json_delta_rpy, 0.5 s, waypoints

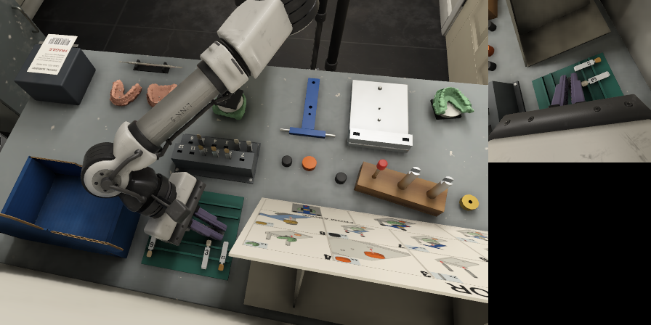R 878 -210 21, 25 60 -76, 93 -37 1, 8. Base. Camera 1018 -112 609, -42 -7 -90, 2 100 -9

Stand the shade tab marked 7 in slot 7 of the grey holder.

{"arm": {"position": {"x": 0.0, "y": -0.1, "z": 0.2}, "rotation": {"roll": 0.5, "pitch": 0.5, "yaw": 0.0}, "grip": 0.21}, "base": {"forward": -0.2, "left": 0.1, "turn_left": 0.0}}
